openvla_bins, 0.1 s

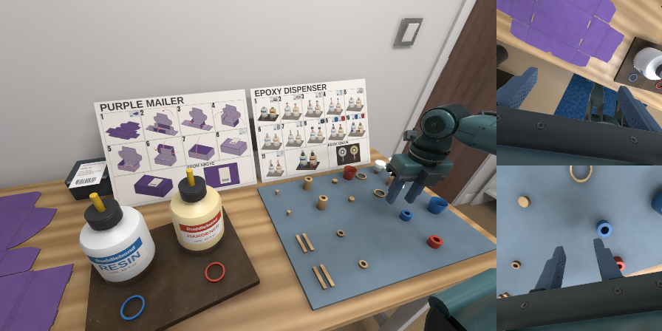R 382 81 561, -1 81 59, 100 -2 6, 40. L -542 -28 144, 0 81 59, 88 -28 38, 110. Base. Head -19 36. Camera 486, 0 -80 -59

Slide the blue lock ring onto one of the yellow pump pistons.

137 131 132 128 128 127 93 128 128 128 128 128 128 255 128 128 128 128 128
